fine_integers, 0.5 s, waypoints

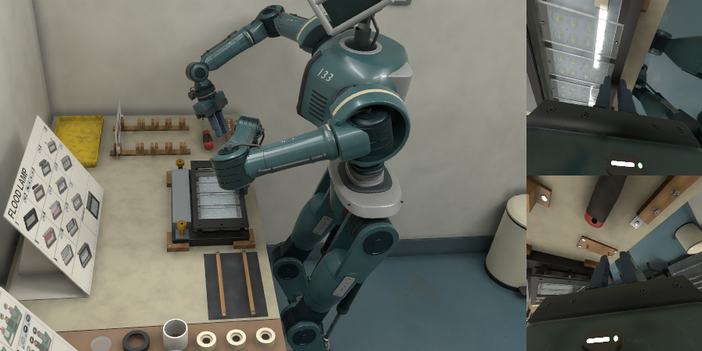R 329 -351 82, -38 27 -89, -65 -76 4, 20. L 291 -56 70, 4 -1 -100, -100 -1 -4, 13. Base. Camera 461 1297 1124, -14 -80 -59, -99 12 7
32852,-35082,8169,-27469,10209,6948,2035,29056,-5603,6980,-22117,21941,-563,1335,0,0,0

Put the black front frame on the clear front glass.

32837,-35082,8172,-27470,10212,6947,2035,29063,-5588,6249,-22091,21917,-621,0,-11,2,1
